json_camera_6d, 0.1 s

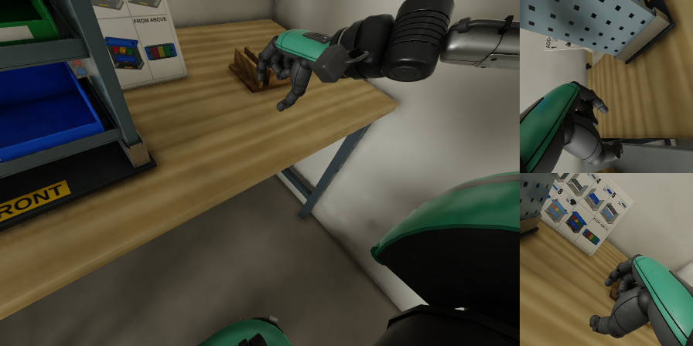R 22 -150 408, -37 35 86, -55 -83 10, 33, tips 15 14 125, 15 80 125, 6 43 74, -10 40 66, -21 39 60. L -659 73 35, -56 33 76, -45 65 -61, 32, tips 15 -14 124, 15 -79 125, 7 -43 74, -10 -40 66, -21 -39 60. Base. Head -34 38. Camera 352, 16 -61 -78
{"right": {"position": [0.022, -0.150, 0.408], "rotation": [-0.752, 0.434, -0.496, -0.547, -0.830, 0.104], "gripper": 0.033, "thumb": [0.015, 0.014, 0.125], "index": [0.015, 0.080, 0.125], "middle": [0.006, 0.043, 0.074], "ring": [-0.010, 0.040, 0.066], "little": [-0.021, 0.039, 0.060]}, "left": {"position": [-0.659, 0.073, 0.035], "rotation": [0.699, 0.681, 0.216, -0.445, 0.651, -0.615], "gripper": 0.032, "thumb": [0.015, -0.014, 0.124], "index": [0.015, -0.079, 0.125], "middle": [0.007, -0.043, 0.074], "ring": [-0.010, -0.040, 0.066], "little": [-0.021, -0.039, 0.060]}, "base": [0.000, 0.000, 0.000], "head": [-0.589, 0.662]}

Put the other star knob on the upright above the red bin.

{"right": {"position": [0.021, -0.150, 0.408], "rotation": [-0.753, 0.434, -0.495, -0.548, -0.830, 0.105], "gripper": 0.033, "thumb": [0.015, 0.014, 0.124], "index": [0.016, 0.080, 0.125], "middle": [0.006, 0.043, 0.074], "ring": [-0.010, 0.040, 0.066], "little": [-0.021, 0.040, 0.060]}, "left": {"position": [-0.659, 0.073, 0.036], "rotation": [0.700, 0.681, 0.216, -0.445, 0.651, -0.614], "gripper": 0.032, "thumb": [0.015, -0.014, 0.124], "index": [0.015, -0.079, 0.125], "middle": [0.007, -0.043, 0.074], "ring": [-0.010, -0.041, 0.066], "little": [-0.021, -0.039, 0.060]}, "base": [0.022, 0.040, -0.125], "head": [-0.589, 0.662]}
